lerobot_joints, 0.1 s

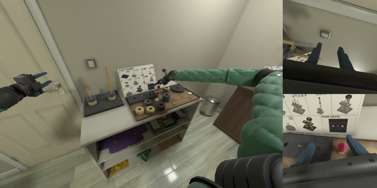R joints 107 71 -120 99 -97 27 13, 875 -510 1004, 70 26 -67, 35 -94 0, 86. L joints 61 67 -57 119 16 -25 -25, 840 295 1221, 90 -43 0, 0 0 100, 44. Torso joints 685. Base. Head -22 34. Camera 143 -35 1462, 76 -31 -57, -38 -93 0
{"right_j1.pos": 106.7, "right_j2.pos": 71.2, "right_j3.pos": -120.1, "right_j4.pos": 99.3, "right_j5.pos": -97.2, "right_j6.pos": 26.9, "right_j7.pos": 12.7, "right_grip.pos": 78, "left_j1.pos": 61.4, "left_j2.pos": 67.2, "left_j3.pos": -57.1, "left_j4.pos": 119.4, "left_j5.pos": 16.4, "left_j6.pos": -24.9, "left_j7.pos": -25.3, "left_grip.pos": 40, "t1.pos": 685.2, "forward.pos": 0.0, "left.pos": 0.0, "turn_left.pos": 0.0, "pan.pos": -22.2, "tilt.pos": 34.1}

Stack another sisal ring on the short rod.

{"right_j1.pos": 105.7, "right_j2.pos": 73.9, "right_j3.pos": -119.4, "right_j4.pos": 96.0, "right_j5.pos": -88.1, "right_j6.pos": 26.8, "right_j7.pos": 0.7, "right_grip.pos": 78, "left_j1.pos": 61.6, "left_j2.pos": 67.2, "left_j3.pos": -57.1, "left_j4.pos": 119.4, "left_j5.pos": 16.5, "left_j6.pos": -25.0, "left_j7.pos": -25.4, "left_grip.pos": 40, "t1.pos": 684.0, "forward.pos": 0.0, "left.pos": 0.0, "turn_left.pos": 0.0, "pan.pos": -22.1, "tilt.pos": 34.1}
